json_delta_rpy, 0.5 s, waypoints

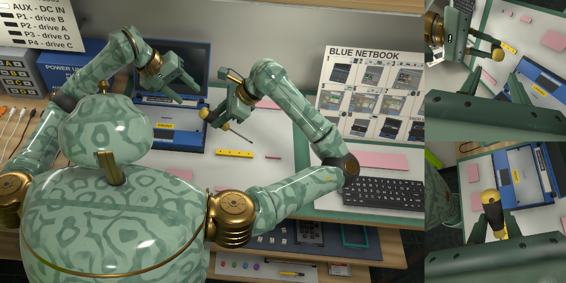R 432 -186 1037, -1 58 -81, 100 3 0, 33. L 448 -103 1112, 7 -64 -76, -16 75 -65, 52. Base. Camera -251 -205 1842, 60 2 -80, 8 -100 3

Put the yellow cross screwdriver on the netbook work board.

{"right": {"position": {"x": -49.5, "y": -46.8, "z": -110.1}, "rotation": {"roll": -31.8, "pitch": -1.4, "yaw": 9.0}, "grip": 0.01}, "left": {"position": {"x": -4.1, "y": 91.2, "z": -31.7}, "rotation": {"roll": 4.6, "pitch": 12.7, "yaw": 36.7}}}
